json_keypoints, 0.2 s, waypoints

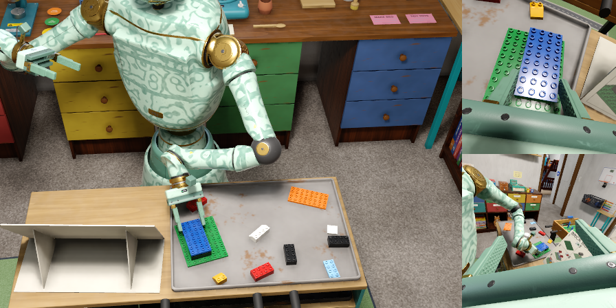R 416 -113 474, -7 99 -11, 91 11 39, 110. L 436 301 48, 51 56 -66, 72 -69 -2, 63. Base. Camera 1378 903 1490, -63 -31 -71, -47 88 2
{"right": {"points": [424.9, -232.2, 487.6, 357.1, -120.2, 448.7, 475.8, -106.1, 499.9]}, "left": {"points": [374.7, 234.6, 127.1, 465.8, 272.7, 47.4, 405.8, 329.8, 49.1]}, "base": [0.0, 0.0, 0.000]}

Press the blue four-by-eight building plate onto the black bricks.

{"right": {"points": [424.5, -232.8, 488.7, 357.3, -120.7, 449.3, 475.9, -107.0, 500.7]}, "left": {"points": [373.2, 235.6, 128.4, 469.3, 268.3, 48.9, 402.1, 333.8, 50.1]}, "base": [-0.3, 0.0, 0.001]}
